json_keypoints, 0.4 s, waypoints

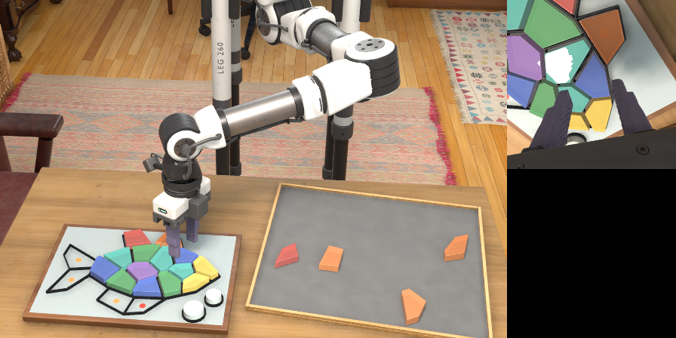R 731 -167 63, 7 -3 -100, -88 47 -8, 44. Base. Camera 1680 18 946, -80 -5 -60, -6 100 0
{"arm": {"points": [722.2, -163.5, 182.6, 758.6, -182.1, 65.3, 702.5, -152.4, 60.5]}, "base": [0.0, 0.0, 0.000]}

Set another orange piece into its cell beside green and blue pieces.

{"arm": {"points": [712.2, -17.7, 187.7, 754.9, -30.3, 69.2, 677.7, -7.3, 66.3]}}
